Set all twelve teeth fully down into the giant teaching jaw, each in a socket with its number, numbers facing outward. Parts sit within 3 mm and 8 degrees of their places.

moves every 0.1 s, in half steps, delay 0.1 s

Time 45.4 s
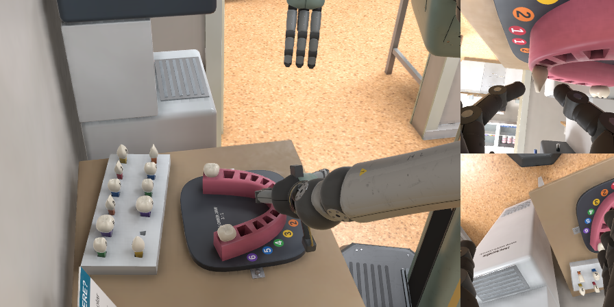C539 R541628501501600500488500401126t500425645i523574647m500574647r477574647e538532570 L530674439487562578402504480031t500527645i523410639m500478646r477411639e585577348

L439476531490462454500t500498500i500493495r500490492
L421490539485448443500i500496496
L410496543482438436500
L405496547481430437500i500498499
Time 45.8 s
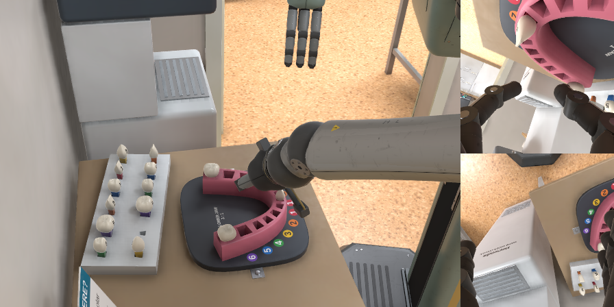C539 R541628501501600500488500401126t500425645i523574647m500574647r477574647e538532570 L518668444489572569417531454033t500527645i523399631m500476646r477399630e574576350

L406494549480426441500
L407494549480422446500
L409496546478420451500
L407496547477418455500
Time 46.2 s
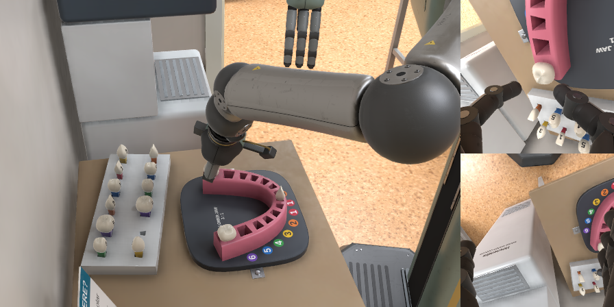C539 R541628501501600500488500401126t500425645i523574647m500574647r477574647e538532570 L496668454492586551473547416032t500526645i523397629m500476646r477398629e547576364

L409496546479416459500
L407496547477414464500e407492627
L409498546475414469500e417494640
L411502547475414476500e430494652
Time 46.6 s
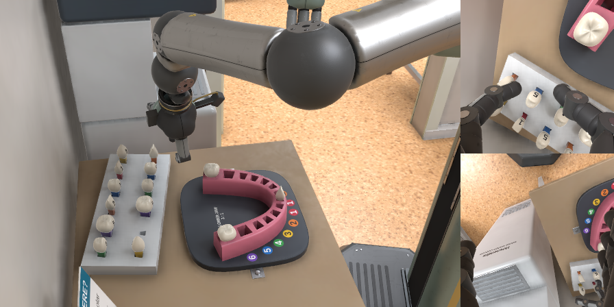C539 R541628501501600500488500401126t500425645i523574647m500574647r477574647e538532570 L475668463495595530543529415032t500526645i523397629m500476646r477398629e525575388

L417508545476416479500e444486665
L428512536479430487500e463488658
L442516528482444492500e481508644
L453516521483452496500e493518641
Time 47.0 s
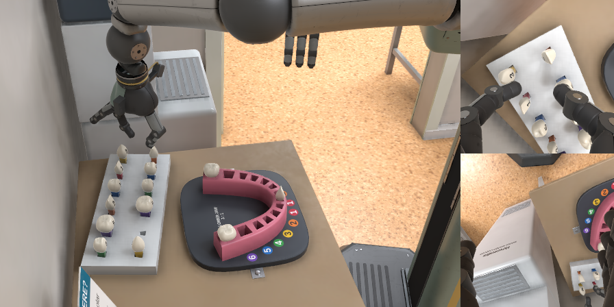C539 R541628501501600500488500401126t500425645i523574647m500574647r477574647e537531569 L456670472499599511588506453032t500526645i523397629m500476646r477398629e513573422

L463510515487462499500e505528628
L474506511491474499500e515532611
L491506504496486500500e513526568
hold
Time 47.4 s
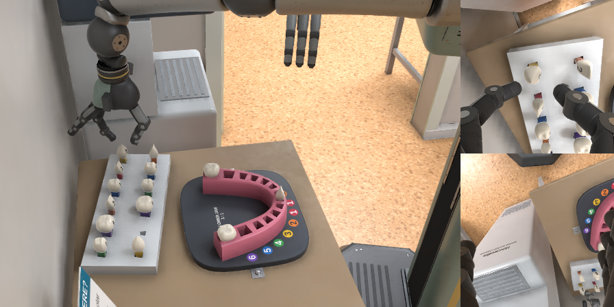C539 R541628501501600500488500401126t500425645i523574647m500574647r477574647e538531570 L447673476501600501598499480032t500526645i523397629m500476646r477398629e513577448

L503498497
hold
hold
hold
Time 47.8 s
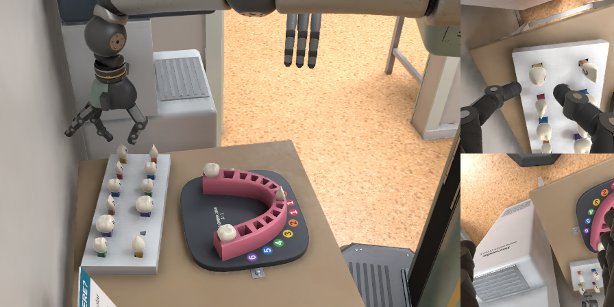C539 R541628501501600500488500401126t500425645i523574647m500574647r477574647e538531570 L446673476500600500598500482032t500526645i523397629m500476646r477398629e514579451

hold
L507496497
L509496494
L509498494
